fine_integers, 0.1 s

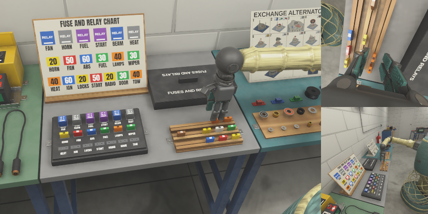R 621 -255 886, 1 0 -100, 90 -43 0, 40. Base. Camera 109 450 1747, 53 -46 -71, -60 -79 6
62092,-25461,88648,-26568,-16762,-142,3966,0,0,0

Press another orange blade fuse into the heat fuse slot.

61606,-26406,87608,-26578,-16770,-34,3966,0,0,2
